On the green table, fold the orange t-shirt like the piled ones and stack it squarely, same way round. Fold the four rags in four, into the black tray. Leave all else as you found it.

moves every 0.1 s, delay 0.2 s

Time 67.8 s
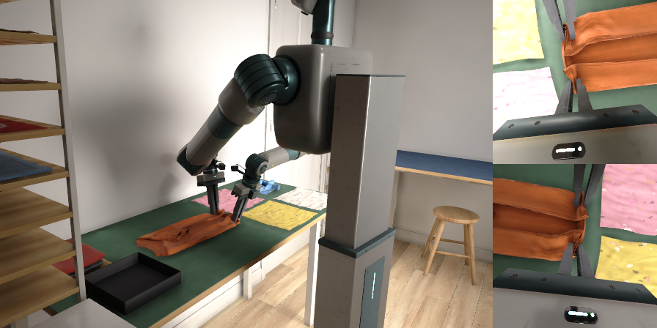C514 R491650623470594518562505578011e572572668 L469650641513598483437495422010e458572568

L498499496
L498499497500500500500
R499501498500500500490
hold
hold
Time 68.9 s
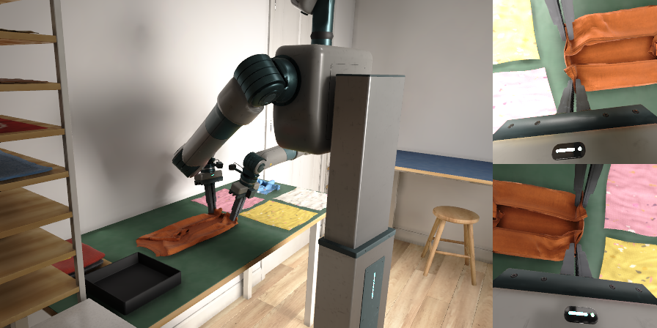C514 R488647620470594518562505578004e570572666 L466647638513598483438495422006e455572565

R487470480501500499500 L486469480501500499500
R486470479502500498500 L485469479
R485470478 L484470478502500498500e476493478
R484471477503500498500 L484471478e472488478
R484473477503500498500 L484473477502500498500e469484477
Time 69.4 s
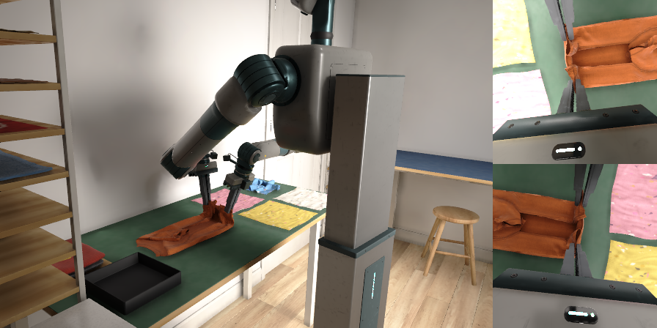C514 R483636613471594518562504578004e560570665 L461636631513598484438496422006e447572557

R483474476503500498500e458486486 L483474476502500498500e467480476
R483477475503500498500e454478487 L483477476503500497500e467479474
R482479475503500498500e450471487 L482479475503500497500e470482472
R482481474503500497500e449469484 L482481474503500497500
R482482473504500497500e448467481 L482482473503500497500
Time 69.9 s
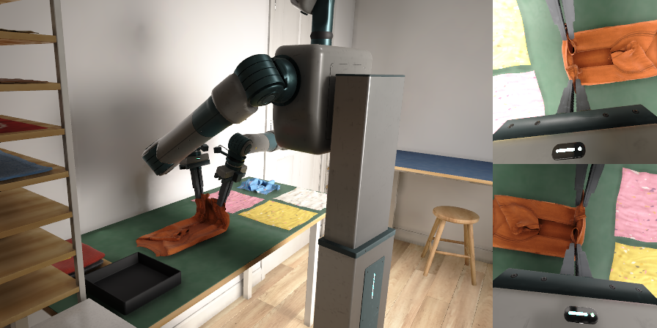C514 R476626605473594522562500578004e545566660 L454626623516598488438500422006e435566548

R482483473504500497500e449466478 L481483472504500497500
R481484472504500497500e451465475 L480485472504500497500
R482487474504500497500e456466476 L481487473503500497500
R484489476503500497500e464474475 L483490476503500497500
R487492481 L487492481
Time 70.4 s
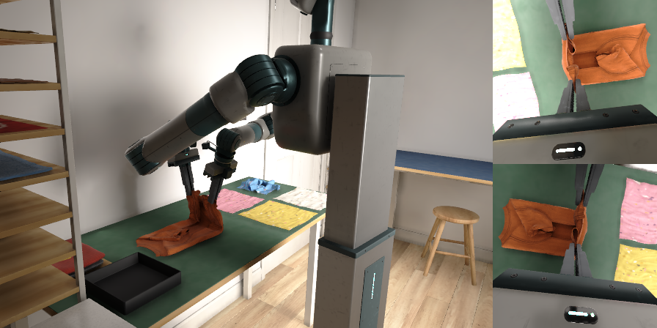C514 R469620595477594526562493578004e525554653 L446620613520598493438506422006e425563535

R491494486502500498500 L491494486502500498500
R495496491 L495496492
hold
hold
hold
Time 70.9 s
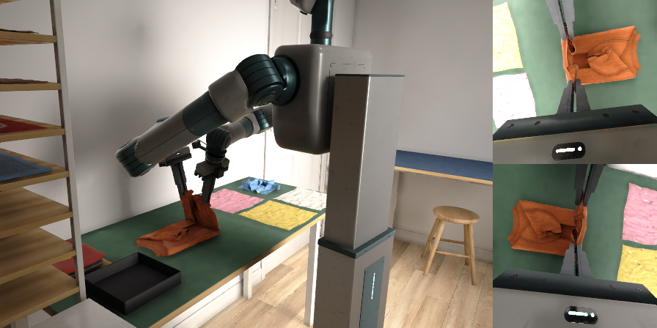C514 R464618589480593529562489578004e515548645 L441617607522597495438510422006e422561526

R501499500
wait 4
R502499501 L503499501
hold
hold
hold
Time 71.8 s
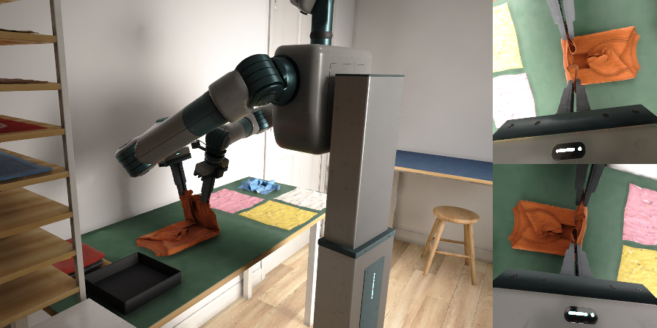C514 R463618588480593529562489578004e514548644 L441617607523597495438511422006e422561525

hold
R502499501
R503499502 L502498502500501500500 B500500501
R504499505500501500500 L504498505 B500501504
R506499507500502500500 L507498509500502500500 B500503507
R508499511500503500500 L510499513500502500500 B500504510
R510499514500503500500 L512499516500503500500 B499504512
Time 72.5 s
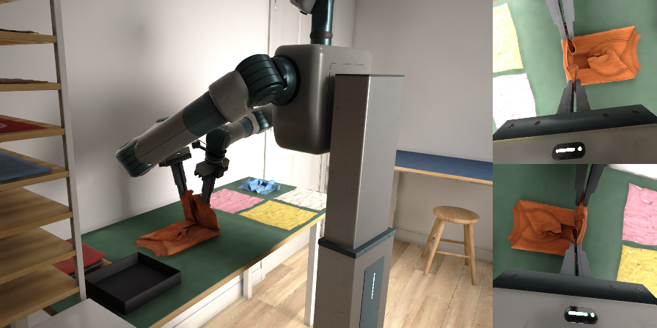C514 R464618589479593529561489578004e514548645 L441617607523597495438511422006e422561526

R512499518500504500500 L514499520500503500500 B499505515
R515499521500504500500 L517499524500504500500 B499506517
R517499523500505500500 L519499528501505500500 B500507518
R518500526500505500500 L521500530501505500500 B499507520
R519500528500506500500 L523499533501506501500 B499508522
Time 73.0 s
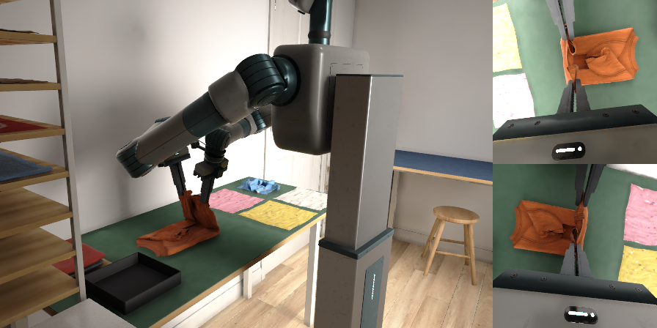C514 R463618587479594529561490579004e511548645 L440617605523597495439510422006e423562524

R520499530501506500500 L524499534500506501500 B499508523
R521499531501507500500 L525498536500507501500 B500508524
R521499532501507500500e519497526 L525499537500506500500 B499508524
R521499532500507500500e520496527 L525499537500506500500 B499509525
R521499532500507500500 L525498537501506500500 B499509524
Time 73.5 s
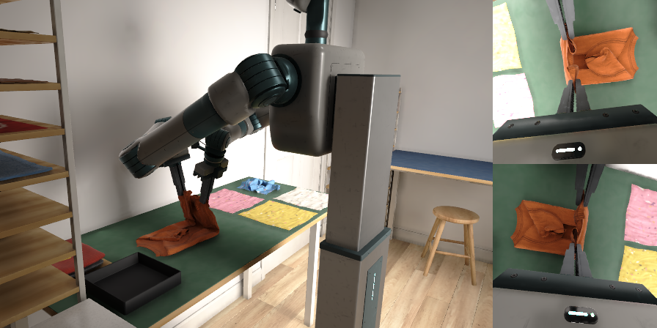C514 R463618587479593529561490579004e506548646 L440617605522597496439510422006e425561523

R521499531500506500500 L525498536501507500500 B499508524
R520499530500506500500 L524499535501506500500 B499508522
R520499529500506500500 L524499534500506500500 B499508521
R518499527501506500500 L522499531500506501500 B500507520
R516500524501505499500 L519499528500505501500 B499506518
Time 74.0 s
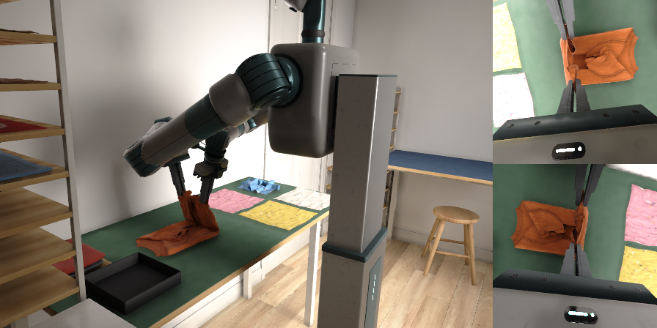C514 R463618587479593529561490579004e502548648 L440617605523597496439511421006e429560523

R514499522501505499500 L517499525501504501500 B499505516
R513499519500504500500 L515499522501504500500 B499505513
R511499515500503500500 L514498518 B500504511
R509499512500502500500 L510499514500503500500 B500503508
R506500508500502500500 L507499510 B500502506
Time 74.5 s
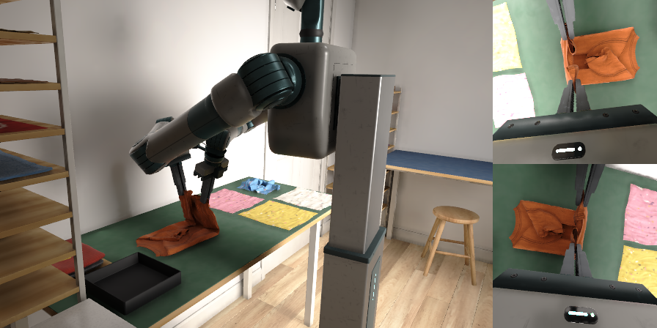C514 R463618588479593529561489578004e499548649 L441617606522597496439511422006e433558524

R504499505
hold
hold
hold
L501499499
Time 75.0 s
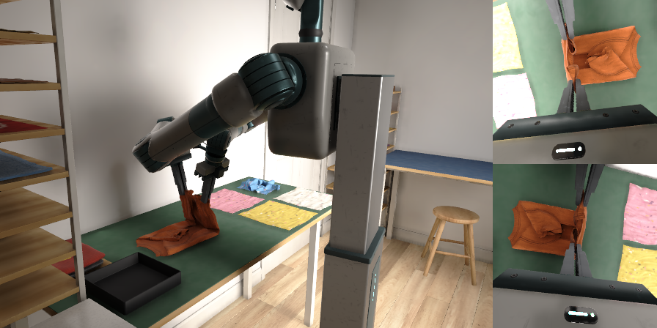C514 R464618589479593529562490578004e500548650 L441617607522597495438510422006e434557525

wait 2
R498500495e493495495 L498500495501500500500
R494501490502500499500e485493489 L494501490502500499500
R489503483503500498500e474487479 L489503482503500498500
R484505477504500497500e467484471 L485505476504500497500
R482507474504500497500e464481465 L482508473504500496500
R480508473505500497500e467487463 L481509472504500496500
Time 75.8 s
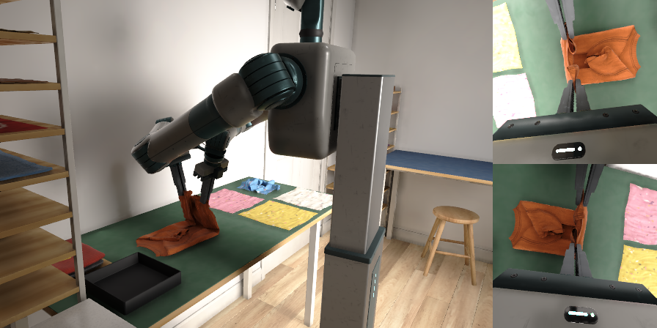C514 R462618587480593530562489578004e496546648 L440618605523597497438512423006e433558523

R481510474505500497500e473496462 L481510473504500496500
R482511475504500496500e478502463 L482511474504500497500
R483512475504500497500 L483513475504500497500
R483513475504500497500 L483513475505500497500
R484513476505500497500 L483514476505500496500
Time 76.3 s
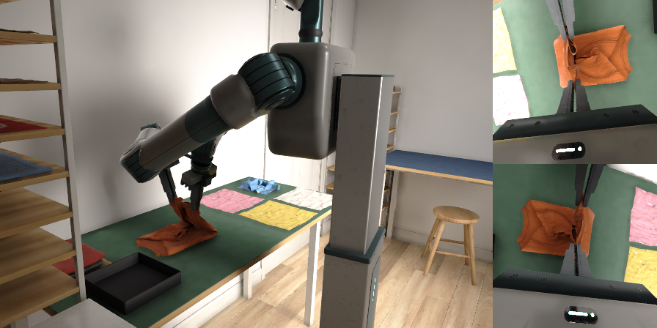C514 R455622578484592536561481577004e484542634 L432622595528596502439519423006e429562511

R484514477505500497500 L484515476504500496500
R484515477504500497500 L485517477504500497500
R485517478504500497500 L484518478504500497500
R485519478504500497500 L485519479504500497500
R486521479504500497500 L485521479504500497500
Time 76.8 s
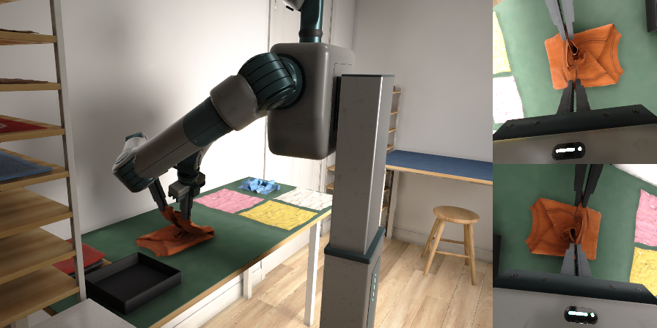C514 R448627569489590541560473575004e478545620 L425627586532594507440526425006e428565500

R486523480504500497500 L486522480504500497500
R487523481504500498500 L486523480505500497500
R488523482504499498500 L488522482
R490520484503499498500 L490520485504500498500
R492517488 L492516488
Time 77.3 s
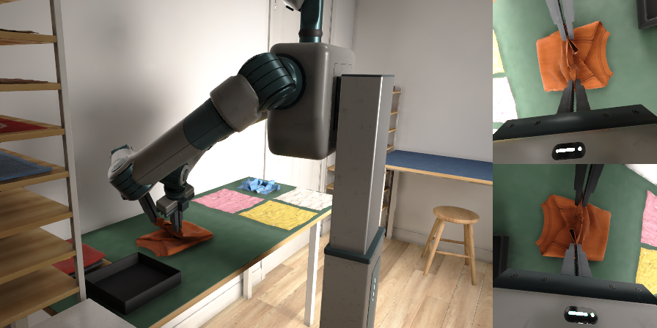C514 R442636561493589546559466573004e475550605 L419636579537592512441533426006e428568492

R495512492502500499500 L495513491502500499500
R497507495 L497508495
hold
hold
hold
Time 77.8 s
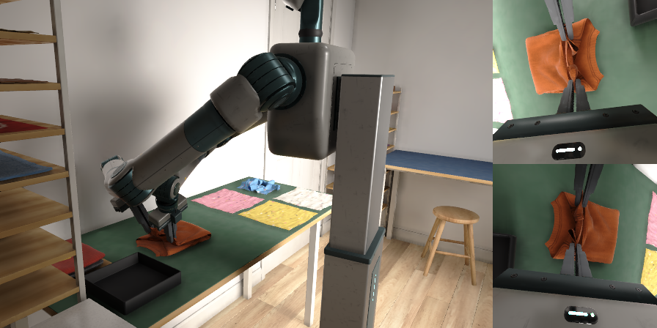C514 R438642556495587549558462572004e474553595 L415642574539591515442537428006e429570489

hold
R500501499 L500500499
R498502497 L499502497
R497503495 L497503495
R497504495500500500510 L497504494500500500504
R497503495498500501506 L497502495499500501500
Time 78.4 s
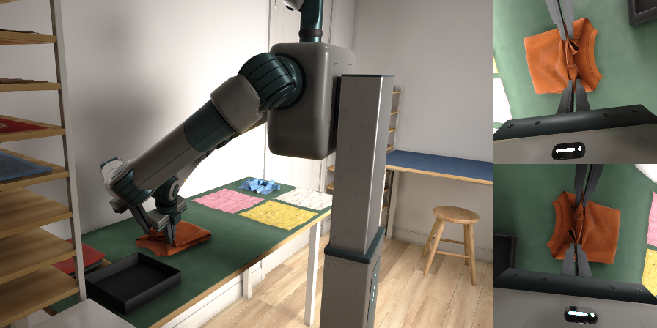C514 R437643555495587549558462572004e474554594 L415643574539591516442537428006e429570489

R498502496497500502516 L498501496498500502510
R498500496496500503500 L498500497496500503500
R498500497496500503509 L498500497496500503510
R498500497496500504500 L499500496496500503500
R498500496495500504500 L498500495495500503500
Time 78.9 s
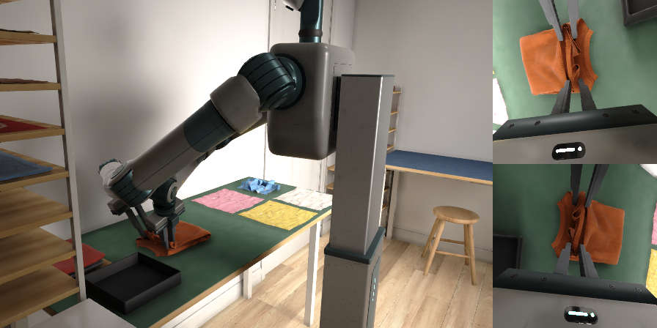C514 R436645553494588547558465573020e474554593 L413644572537592514441535427020e429570488

R497500494494500505500 L497501494494500504500
R495501492493500505500 L495502492493500506500
R491501487490500507500 L491503487490500508500
R487501481488500509500 L487502481488500510500
R482500476486500511500 L482501475486500510500
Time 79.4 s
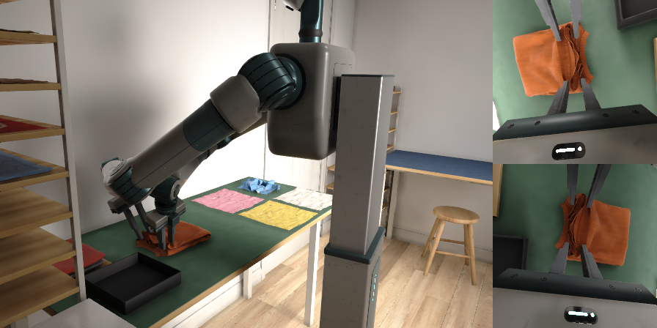C514 R434645552489590542560473575030e475554596 L412645570533594508440528425030e428569489

R481498473487500510506 L480497473487500510506
R485489479489500509500 L485488479489500508500e491486501
R492481488492500506500 L492480488492500506500
R498481496 L498480496495500504500
hold
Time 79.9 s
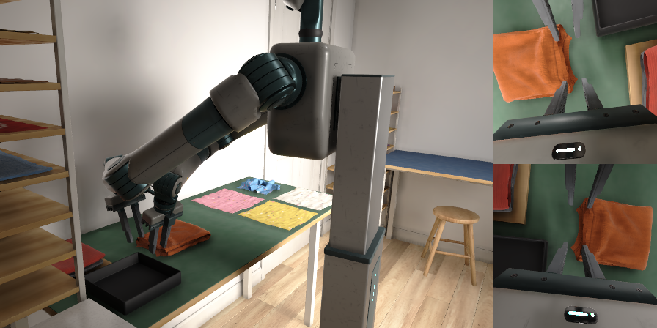C514 R428645543478594527563492578036e476555599 L405645561521598493438508422036e426566489

R501494501499500501500 L502494500
hold
hold
R502499500
hold
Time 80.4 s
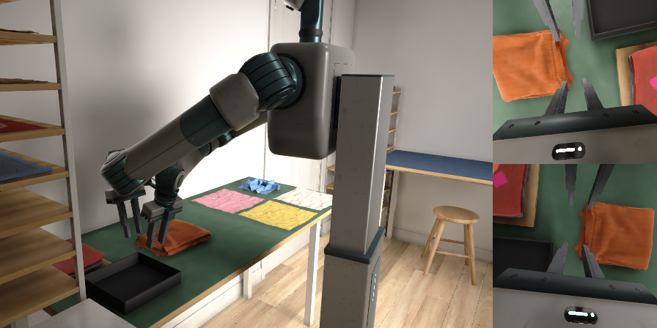C514 R427640542475594523563497578036e476554602 L404641560517598489438502422036e424564489

R502499501
hold
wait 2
R503490503499500501505 L503489503499500501504
R506482506498500502507 L506481506499500502507
R510478511499500503500 L510476512
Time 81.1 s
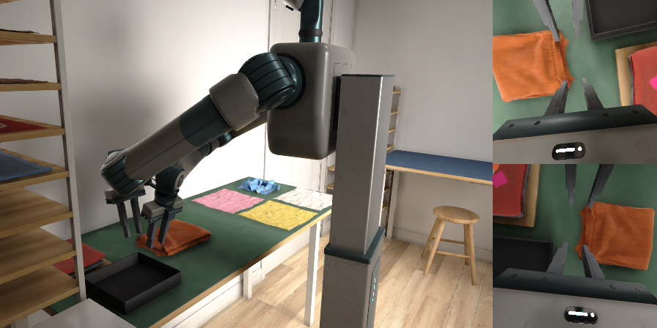C514 R427640542475594523563498578036e476554602 L404641560517598489438502422036e424564489

R514480516 L513479516500500503500
R518483521501500502500e502490525 L517483522
R521486525502500502504 L520486526501500502504
R525488528502500502500 L524488530501500502500
R527490531502500502503 L526490532502500502500
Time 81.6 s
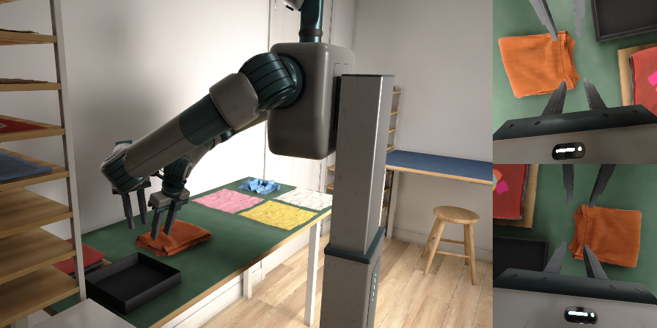C514 R431634547472593523563500578047e476551609 L408634565514598489437500422047e424562491

R528492532502500502500 L527492533502500503500
R529494532502500502500 L527493533502500503504
R528496531502500503500 L525496532
R527498529502500503504e512498528 L524497531502500502500
R525500528502500503500 L523500529502500502500
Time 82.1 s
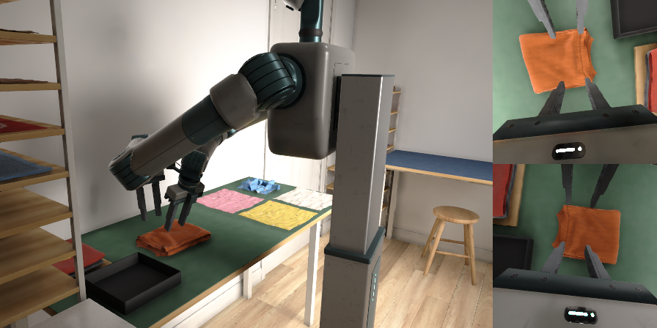C514 R441630559469592525562500578050e480549621 L418630577511599491437500422051e426563499

R524501527503500503500 L522502528502500502505e509501523
R524504527503500503500 L522504528502500502500e509501523
R524505526503500503504 L522505528502500502500
R524508527503500503500 L522507528502500502500
R524509527503500503500 L521509527502500502503
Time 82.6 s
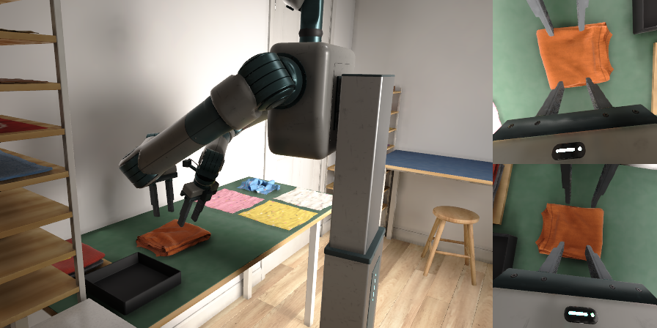C514 R451631569465590527562500578058e485549631 L426631588509599493437500422056e430564508

R522510525 L520510525502500502500
R520510521502500502500e514504516 L518509522502500502500
R516508516502500502500e511503512 L514508517501500502500
R512507512502501502503e508503509 L511506513
R508504507e505502506 L507504508501500501500
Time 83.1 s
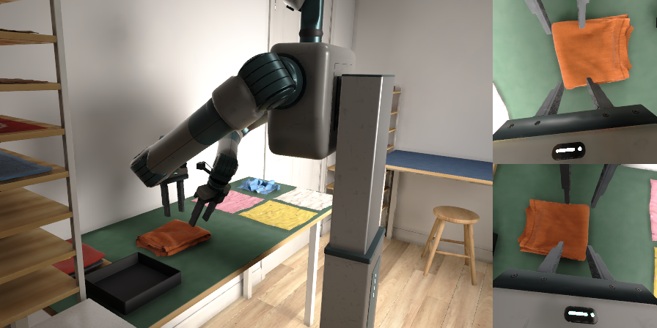C514 R459635579462587530562500578058e492552638 L434635598506600495438500422059e435566516

hold
R502500501500500500500
hold
hold
hold
hold
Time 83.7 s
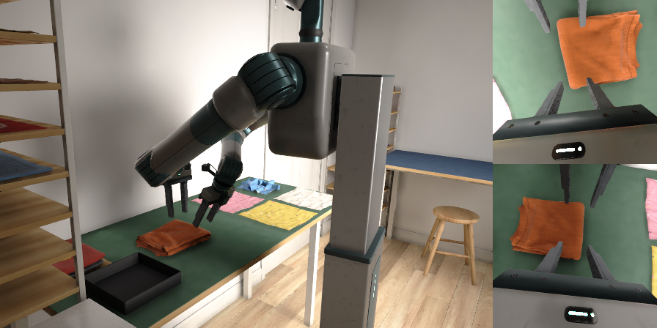C514 R462636581461587531562500578061e494553640 L436636601505600496438500422059e437567519

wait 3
R500500499 L500499498
R500500498
hold
hold
R501499499
hold
hold
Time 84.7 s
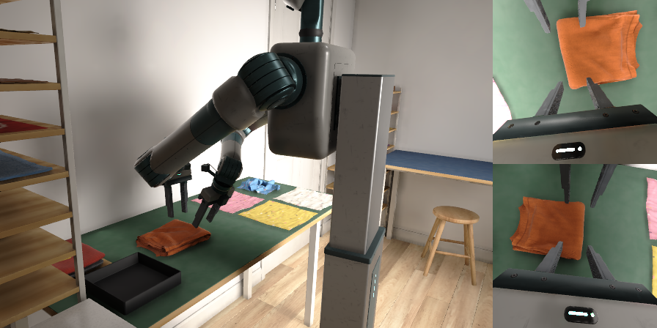C514 R462636581461587531562500578061e494553640 L436636601505600496438500422059e437567518

R502501502499500501497 L503502499499500501500
R502504504497500502492 L505506500497500503494
R503510506495500504500 L507513501495500505500
R503514507494500505500 L508518502494500506500
R503519506494500505500 L506521502495500506500
R501521504 L504523500496500505500
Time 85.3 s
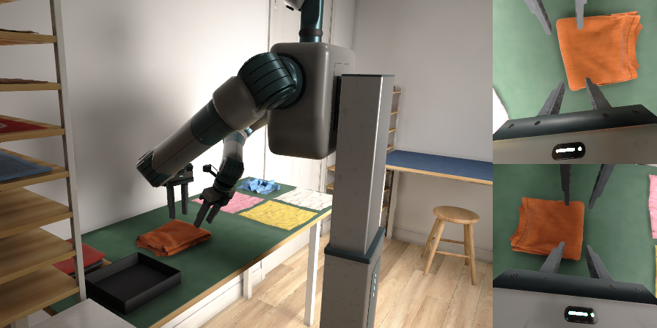C514 R462638582459587529563504578053e496553642 L437639601503600493438496422053e438567520

R501521501497500503500e510509504 L502522499
R500520500 L501520498
R500516499 L500516499
R501513499500499500500 L500513499
R501508499
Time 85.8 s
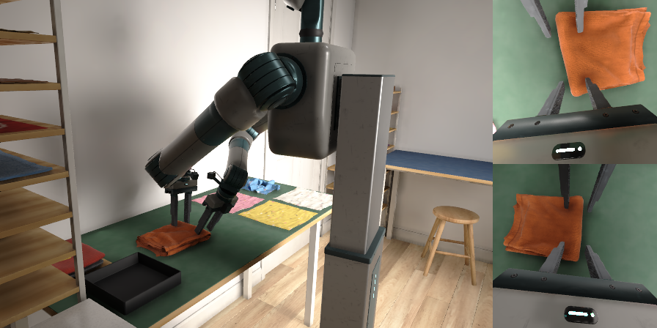C514 R462646584455586525562510578053e501557645 L438647601497599488438489422053e443569524

L501504499
R500501499500500500500
R500500499
hold
hold
hold
